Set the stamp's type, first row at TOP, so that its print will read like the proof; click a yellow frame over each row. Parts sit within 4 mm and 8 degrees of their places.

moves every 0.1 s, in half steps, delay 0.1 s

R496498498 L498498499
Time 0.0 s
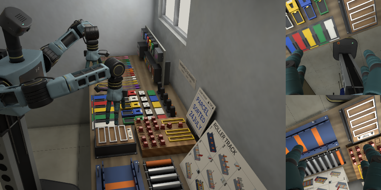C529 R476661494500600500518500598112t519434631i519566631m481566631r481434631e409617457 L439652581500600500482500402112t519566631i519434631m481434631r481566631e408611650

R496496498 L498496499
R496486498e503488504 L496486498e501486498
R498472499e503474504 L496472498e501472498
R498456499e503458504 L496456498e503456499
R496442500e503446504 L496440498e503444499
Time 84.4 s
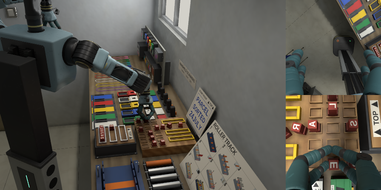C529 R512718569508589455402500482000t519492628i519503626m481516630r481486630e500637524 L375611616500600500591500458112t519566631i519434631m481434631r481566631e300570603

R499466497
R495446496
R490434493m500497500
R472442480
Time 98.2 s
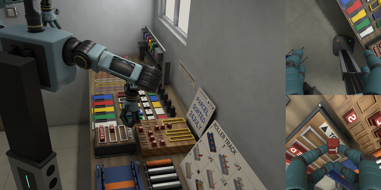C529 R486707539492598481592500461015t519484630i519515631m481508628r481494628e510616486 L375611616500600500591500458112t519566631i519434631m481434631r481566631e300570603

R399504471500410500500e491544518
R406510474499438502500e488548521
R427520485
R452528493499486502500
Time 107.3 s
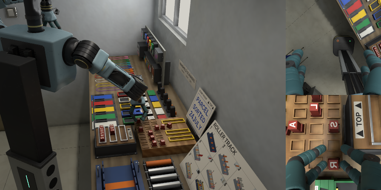C529 R501718567509589455402500481024t519480631i519520631m481520631r481480631e496644519 L375611616500600500591500458112t519566631i519434631m481434631r481566631e300570603

Rt500503500i500494499m500495499r500505499
Rt500514494i500478490m500478490r500521491
Rt500523488i500465479m500465479r500535480
Rt500522488i500468479m500464477r500536478
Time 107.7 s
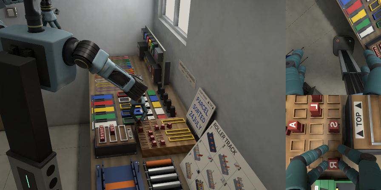C529 R501718567509589455402500481010t519485630i519512630m481515631r481484630e496643519 L375611616500600500591500458112t519566631i519434631m481434631r481566631e300570603

R498490499t500511495i500484490m500470483r500530483
R498472499t500504499i500493496m500478490r500522490
R497452496t500497501i500502501m500488495r500512495
R495436493t500491503i500512504m500497499r500502499
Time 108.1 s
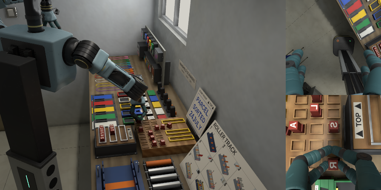C529 R501717567509589455402500481000t519492627i519503625m481514630r481485630e496643519 L375611616500600500591500458112t519566631i519434631m481434631r481566631e300570603

R481438475t500491503i500512504m500497499e528474474
R461452452t500496502i500506502m500494498r500506498e529474458
R438470426t500507497i500491496m500483493r500517493
R417486404t500517492i500476487m500471485r500530485
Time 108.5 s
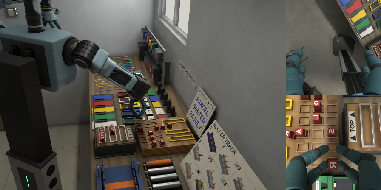C529 R499708565509589456402501481013t519484630i519512629m481515630r481483630e500640515 L375611616500600500591500458112t519566631i519434631m481434631r481566631e300570603

R404494391t500521488i500470480m500464476r500537477
R398498384t500514493i500480487m500467479r500534480
R396498383t500507497i500490494m500473486r500527487
R398498384t500501500i500498499m500482492r500518492
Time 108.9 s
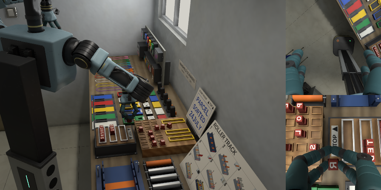C529 R486706550510589456402501481000t519492626i519502624m481514630r481485630e503638503 L375611616500600500591500458112t519566631i519434631m481434631r481566631e300570603

R406504395t500494502i500508503m500492497r500508497
R421512411t500490503i500513505m500498499r500502499
R440522435
R463530462499502502500t500502500i500498499m500487495r500513495
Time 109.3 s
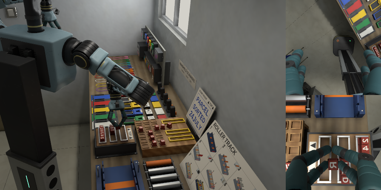C529 R472707534509589456402501481004t519487628i519507627m481515631r481483630e503636494 L375611616500600500591500458112t519566631i519434631m481434631r481566631e300570603

R480528481t500515494i500479489m500473486r500527487
R492520494t500526485i500465474m500460471r500541472
Rt500523486i500468475m500458468r500543469
Rt500515491i500479485m500462474r500538475
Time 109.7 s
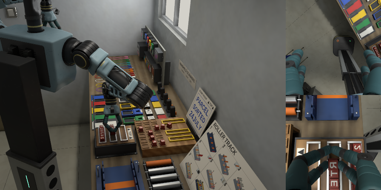C529 R468711529509589455402500482000t519492626i519502624m481514630r481485630e502638493 L375611616500600500591500458112t519566631i519434631m481434631r481566631e300570603

Rt500509495i500488492m500469482r500531482
Rt500502499i500496498m500477489r500522489
Rt500496502i500505502m500486495r500514495
R500500500498500504500t500490504i500514505m500496499r500504499
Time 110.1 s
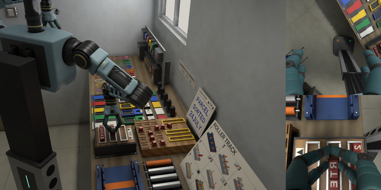C529 R467711529508589455402500482000t519491626i519502624m481515630r481485630e501638493 L375611616500600500591500458112t519566631i519434631m481434631r481566631e300570603

R501500503498500513500t500490503i500514505m500497499r500502499
R503502504498498519500t500497501i500506503m500492497r500508497
R505504503498498519500t500511495i500486493m500477489r500522489
R506506501498500514500t500524488i500468480m500463476r500537477
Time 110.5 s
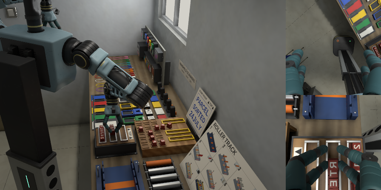C529 R467712530503589454402494481014t519483629i519513628m481516631r481484630e502637493 L375611616500600500591500458112t519566631i519434631m481434631r481566631e300570603

R506508501497500510500t500529482i500462468m500455462r500545463
R503510499499500502500t500518488i500474479m500458467r500542468
R498510499502500492500t500512493i500483488m500464476r500536477
R495512497503500484500t500506497i500491494m500471483r500529484
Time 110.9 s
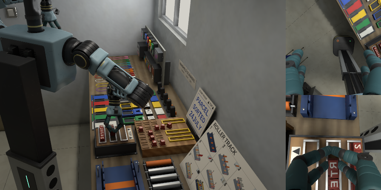C529 R468713530499588453402489481000t519492625i519501623m481514630r481485630e502637493 L375611616500600500591500458112t519566631i519434631m481434631r481566631e300570603

R501500498500500500500t500500501i500499499m500479490r500520491
Rt500494503i500508503m500488495r500511496
Rt500488505i500516507m500498500r500502500
R501496498i500514506m500498499
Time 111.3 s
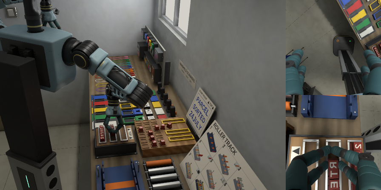C529 R468713530500589454402490481000t519489628i519505624m481515630r481484630e502638493 L375611616500600500591500458112t519566631i519434631m481434631r481566631e300570603

Rt500494502i500509504m500497499
Rt500499500i500503501
Rt500506498i500494498m500490496r500509496
Rt500519492i500474487m500471485r500528485
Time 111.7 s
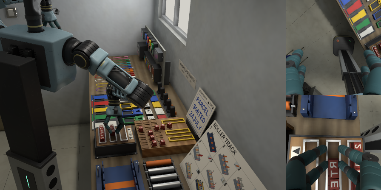C529 R468713530499589453402489481019t519481630i519516629m481516631r481483631e502637493 L375611616500600500591500458112t519566631i519434631m481434631r481566631e300570603

Rt500530482i500460470m500457468r500543468
Rt500528482i500462469m500454462r500546463
Rt500518489i500476481m500459469r500542469
R496494498502500492500t500512494i500483489m500465477r500535478
R490488497505500480500t500506497i500491494m500472484r500528484
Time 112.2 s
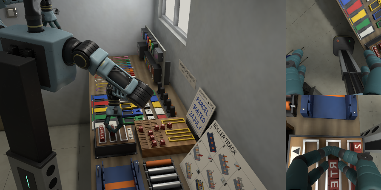C529 R468713530499588453402489481000t519492626i519501623m481514630r481485630e502637493 L375611616500600500591500458112t519566631i519434631m481434631r481566631e300570603

R488484497507500477500t500499500i500499499m500480491r500520491
R490488497t500494502i500508503m500489496r500511496
Rt500489504i500516506m500498499r500502499
Ri500514506r500502499
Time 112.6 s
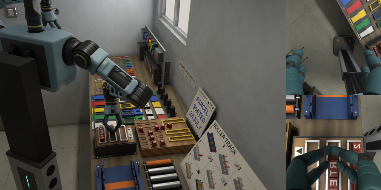C529 R467711530508589456402499481000t519490627i519503624m481515630r481484630e501638493 L375611616500600500591500458112t519566631i519434631m481434631r481566631e300570603

Rt500504499i500495498m500481492r500519492
Rt500521490i500472483m500465479r500535480
Rt500532479i500459465m500454461r500546462
Rt500524484i500468473m500455462r500545463
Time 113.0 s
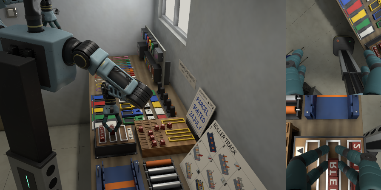C529 R467711530509589456402500481000t519490627i519505625m481515630r481484630e501638493 L375611616500600500591500458112t519566631i519434631m481434631r481566631e300570603

Rt500515491i500479485m500460472r500540472
R497500496t500509495i500487492m500467479r500533480
R497500496498500499500t500503498i500495497m500474486r500526486
Rt500497501i500503501m500483492r500517492
R499500497t500492503i500512505m500492497r500508497
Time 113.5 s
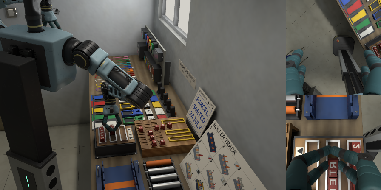C529 R467711530509589456402500481000t519491626i519502622m481514630r481485630e501638493 L375611616500600500591500458112t519566631i519434631m481434631r481566631e300570603

Rt500489505i500516507m500498500r500502500
Rt500498502i500505503m500488496r500512496
Rt500514494i500481490m500471484r500530484
Rt500529482i500463471m500456466r500544467
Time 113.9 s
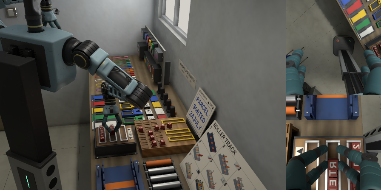C529 R467711530509589455402501481012t519484630i519512628m481515631r481484631e501639493 L375611616500600500591500458112t519566631i519434631m481434631r481566631e300570603

Rt500526483i500465471m500455463r500545464
R499500497501500503500t500516490i500478483m500460470r500541470
R501502498501500512500t500510495i500486491m500466478r500534479
R504504500499500520500t500504498i500494496m500473485r500527485
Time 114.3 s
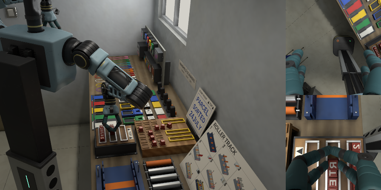C529 R467711530509589455402500481000t519492625i519501622m481514630r481485630e501639493 L375611616500600500591500458112t519566631i519434631m481434631r481566631e300570603

R506504501498500521500t500498501i500502501m500482492r500518492
R506506501498500517500t500492504i500511505m500491497r500509497
R506508501499500511500t500488505i500516507m500498499r500502499
R504508500t500491504i500513506
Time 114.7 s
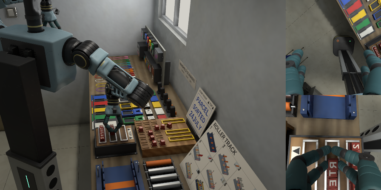C529 R467712530500589455402490481003t519487628i519506625m481515631r481484631e502637492 L375611616500600500591500458112t519566631i519434631m481434631r481566631e300570603

R501510498500500496500t500507497i500492497m500481491r500519492
R495512497502500487500t500522489i500472483m500466479r500535480
R493512497503500484500t500531481i500460468m500456465r500545465
R491514496504500482500t500520487i500472477m500458467r500543467
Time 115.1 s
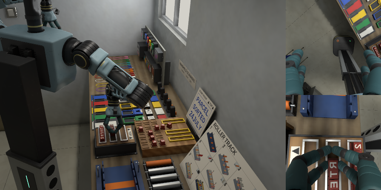C529 R468714530501589455402492481000t519492626i519502623m481514630r481485630e502637493 L375611616500600500591500458112t519566631i519434631m481434631r481566631e300570603

R493512497503500484500t500513493i500482487m500463475r500537475
Rt500507497i500490494m500470483r500530483
R496504498t500501500i500498499m500478489r500522489
Rt500495502i500506503m500487495r500513495
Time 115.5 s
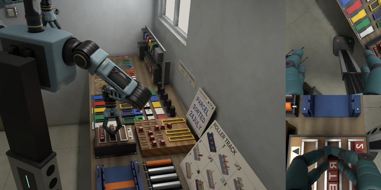C529 R467715530508589456402500481000t519492626i519502623m481514630r481485630e500640493 L375611616500600500591500458112t519566631i519434631m481434631r481566631e300570603

Rt500489504i500515506m500497499r500503499
Rt500489504i500515506m500498499r500502499
Rt500500501i500501501m500487495r500513495
Rt500516492i500479488m500471484r500530484
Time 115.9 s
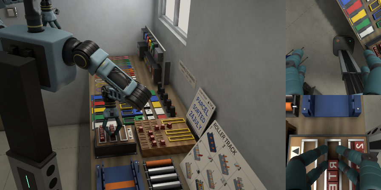C529 R467715530509589456402500481016t519481630i519514628m481516630r481483631e500640493 L375611616500600500591500458112t519566631i519434631m481434631r481566631e300570603

Rt500529482i500462471m500457468r500543468
Rt500527482i500465470m500455462r500546462
Rt500518488i500475479m500457466r500544466
Rt500511494i500484489m500465476r500536476
Rt500495502i500505503m500486493r500515493
Rt500482506i500524508m500506500r500496500
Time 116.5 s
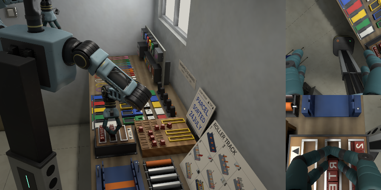C529 R467715530509589456402500481000t519492625i519501621m481514630r481485630e500640493 L375611616500600500591500458112t519566631i519434631m481434631r481566631e300570603

Rt500481506i500527509m500509501r500492501
Rt500486504i500522507m500510501r500491501
R498498499t500495501i500510503
R498484499m500503501r500497501
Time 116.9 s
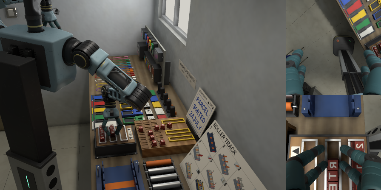C529 R467715530509589456402500481033t519474631i519523630m481521631r481479631e500640493 L375611616500600500591500458112t519566631i519434631m481434631r481566631e300570603

R501468498t500501500i500499500r500500501
R512458497t500502500m500499500r500501500
R529458494
R562468492
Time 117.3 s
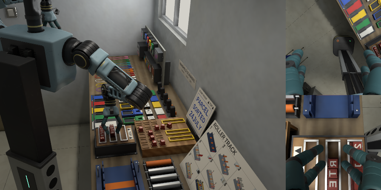C529 R467712530509590456402500481035t519474631i519525631m481524631r481476632e501638493 L375611616500600500591500458112t519566631i519434631m481434631r481566631e300570603

R594480490t500501500i500499500
R619490489
R635496487t500501500i500499500
R642498487t500501500i500498500
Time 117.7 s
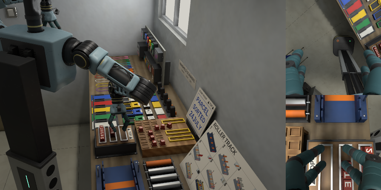C529 R478708529509589456402500481032t519476631i519525631m481523631r481477631e506630490 L375611616500600500591500458112t519566631i519434631m481434631r481566631e300570603

R644498487500500500500
R640498486
R635498487498500499500
R619504489
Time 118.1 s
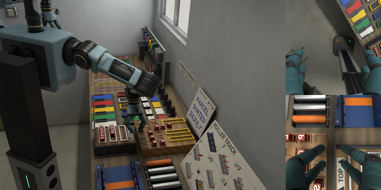C529 R500708527508589456402499481030t519477631i519523631m481523631r481477631e509621487 L375611616500600500591500458112t519566631i519434631m481434631r481566631e300570603

R600512491
R571520492
R545526495
R522520495
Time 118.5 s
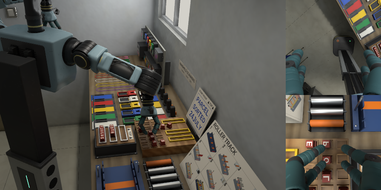C529 R517710526508589455402499481030t519477631i519523631m481523631r481477631e510619487 L375611616500600500591500458112t519566631i519434631m481434631r481566631e300570603

hold
hold
hold
hold
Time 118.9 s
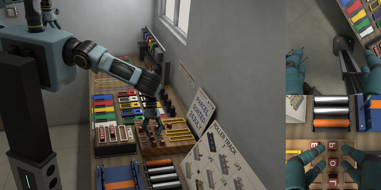C529 R520712525508589455402500481030t519477631i519523631m481523631r481477631e509620487 L375611616500600500591500458112t519566631i519434631m481434631r481566631e300570603

hold
hold
R497498501
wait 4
R500510500500502500500
R502522501
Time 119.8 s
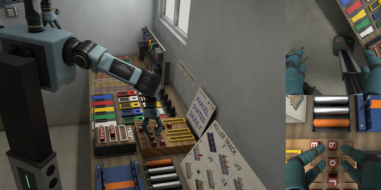C529 R520712526508589455402500481030t519477631i519523631m481523631r481477631e509620487 L375611616500600500591500458112t519566631i519434631m481434631r481566631e300570603

R502530501
R500532500
R498524499
hold
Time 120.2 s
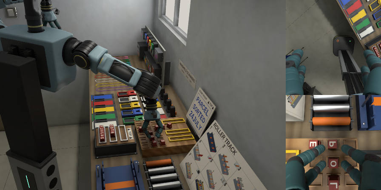C529 R520716526508589455402500482030t519477631i519523631m481523631r481477631e509623488 L375611616500600500591500458112t519566631i519434631m481434631r481566631e300570603

hold
hold
hold
Rt500505500i500496501m500495500r500505500
hold
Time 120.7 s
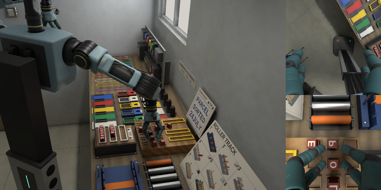C529 R520718526508589455402500482030t519477631i519523631m481523631r481477631e508625489 L375611616500600500591500458112t519566631i519434631m481434631r481566631e300570603

Rt500506500i500496500m500495500r500505500
Rt500505500i500495500m500495500r500505500
Rt500504498i500494498m500495498r500506498
Rt500512495i500480492m500481492r500519492
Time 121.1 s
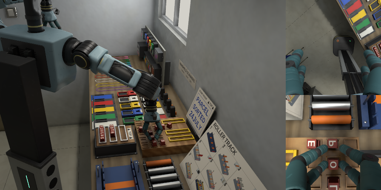C529 R520718526508589455402500482019t519483631i519519631m481518631r481482631e508625489 L375611616500600500591500458112t519566631i519434631m481434631r481566631e300570603

R498496499t500519491i500471485m500471485r500529485
R498482499r500529485
R498464499t500509496i500486493m500475488r500526487
R492448498t500491504i500512505m500500501r500500501
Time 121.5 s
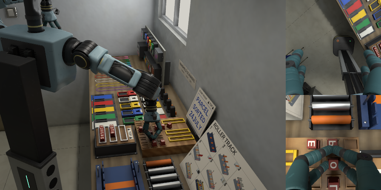C529 R520717526508589455402500482000t519493627i519504626m481515630r481485630e508624489 L375611616500600500591500458112t519566631i519434631m481434631r481566631e300570603

R479442497i500513505
R449452495m500499501r500500501
R417468493i500507502
R386482492r500502500
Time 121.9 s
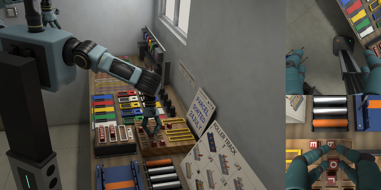C529 R518710526508589455402500482012t519485631i519514630m481517631r481483632e510619487 L375611616500600500591500458112t519566631i519434631m481434631r481566631e300570603

R367492491m500497500
R355496492i500500501r500503500
R350498489t500501500i500499500m500496499
R351498490i500499500m500496499r500504499
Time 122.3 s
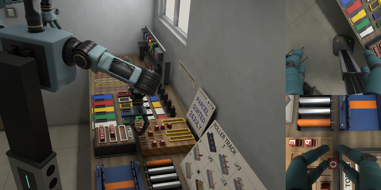C529 R500708525509589455402500482015t519484631i519516631m481517632r481483632e509620486 L375611616500600500591500458112t519566631i519434631m481434631r481566631e300570603

R356500490
R373502492r500505498
R393508495m500496499
R423516498m500495498r500505498
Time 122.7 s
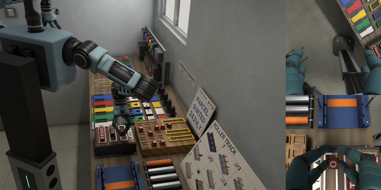C529 R478708524509589455402500482014t519485631i519515631m481516632r481483632e506628487 L375611616500600500591500458112t519566631i519434631m481434631r481566631e300570603

R451522501r500505498
R474520503
R488512501r500505498
hold
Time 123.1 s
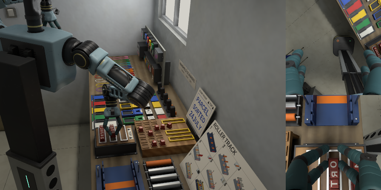C529 R468711524508589455402500482014t519485631i519515631m481516632r481484632e503635489 L375611616500600500591500458112t519566631i519434631m481434631r481566631e300570603

Rm500494498r500506498
Rr500506497
hold
Rm500494497
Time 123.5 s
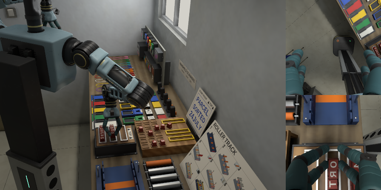C529 R468711524508589455402500482014t519485631i519515631m481516632r481484631e502635489 L375611616500600500591500458112t519566631i519434631m481434631r481566631e300570603

Rr500507498
Rm500493497
R501500498
hold
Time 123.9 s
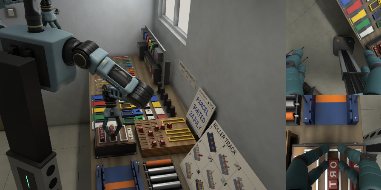C529 R468711524508589455402500482014t519485631i519515631m481516631r481484631e502635489 L375611616500600500591500458112t519566631i519434631m481434631r481566631e300570603

hold
Rr500508498
R500500500500500504500m500492498
R502500505498500513500
R505502509498500519500
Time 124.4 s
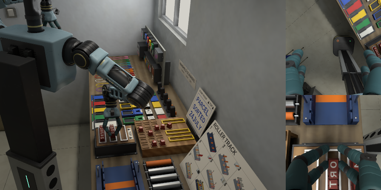C529 R468711524507589455402499482014t519485631i519515631m481516631r481484631e502635489 L375611616500600500591500458112t519566631i519434631m481434631r481566631e300570603

R505504507497500521500
R507508503497500516500r500508497
R506508501
R505510498499500502500m500491497r500509497
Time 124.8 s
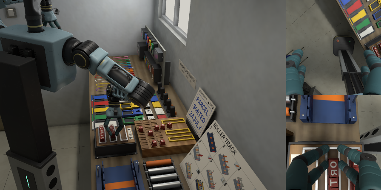C529 R469712525499588453402489482014t519485631i519515631m481516631r481484631e503634489 L375611616500600500591500458112t519566631i519434631m481434631r481566631e300570603

R499510497502498492500
R493512497502498486500
R490514497504500482500
R490514497504500482500m500490497
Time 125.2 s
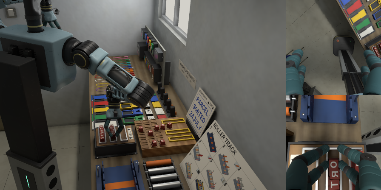C529 R469714525502589454402492481014t519485631i519515631m481516631r481484631e503635490 L375611616500600500591500458112t519566631i519434631m481434631r481566631e300570603

R493510497502500486500r500509497
R496506498
hold
R498502499501500498500
